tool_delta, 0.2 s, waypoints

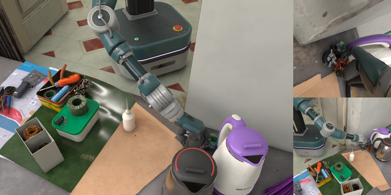R 158 761 464, 8 91 -41, 99 -10 -4, 45, tips 16 19 124, 25 79 125, 6 78 126, -10 41 57, -22 41 52. Camera 785, -1 74 67, 100 1 0

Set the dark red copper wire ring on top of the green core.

R498500494500500500485t501514497i499493499m500493498r500502499l500500500
